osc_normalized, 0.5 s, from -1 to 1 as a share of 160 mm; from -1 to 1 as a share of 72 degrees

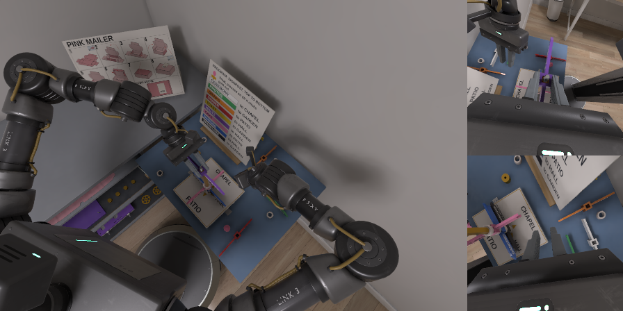R 525 -194 153, 26 33 -91, 79 -61 0, 22. L 434 -74 288, -27 -65 -71, -93 38 0, 22. Base. Camera 263 -248 961, 36 14 -92, 40 -91 2

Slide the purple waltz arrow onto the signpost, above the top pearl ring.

[0.000, 0.000, 0.000, 0.000, 0.000, 0.000, 0.61, -0.002, 0.001, -0.468, 0.000, 0.000, 0.000, 1.00, 0.000, 0.000, 0.000]
